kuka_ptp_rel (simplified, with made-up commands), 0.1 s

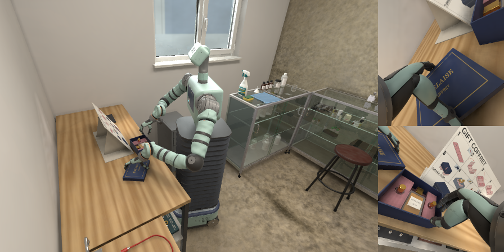R joints 37 30 -60 122 45 -116 110, 388 -53 98, 8 0 -100, 100 6 8, 24, tips 13 21 105, 18 58 105, 4 58 105. L joints 22 48 -42 105 45 -67 58, 449 223 12, -1 0 -100, -98 22 1, 81, tips 13 30 90, 17 -108 92, 4 -107 93. Torso joints 349. Base. Camera 345 1128 864, -20 -83 -51, -98 20 5

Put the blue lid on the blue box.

L: PTP_REL {A1 -1.58, A2 -1.32, A3 0.80, A4 1.55, A5 -2.33, A6 -3.61, A7 4.59}
